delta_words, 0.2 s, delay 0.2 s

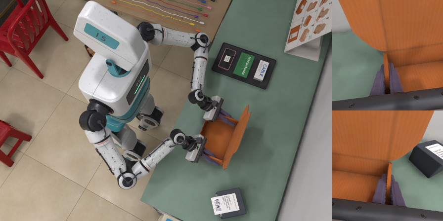R 188 1530 347, 74 58 -33, -40 -1 -91, 9. L 283 1532 551, 75 57 -33, -41 1 -91, 9. Base. Camera 2422, -4 93 38, 100 4 0

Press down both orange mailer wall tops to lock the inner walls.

R right 1 down 19 near 1 tipnear 3 tipright 4 close 1 L left 5 down 17 near 1 tipnear 1 tipright 4 close 2 B500500500
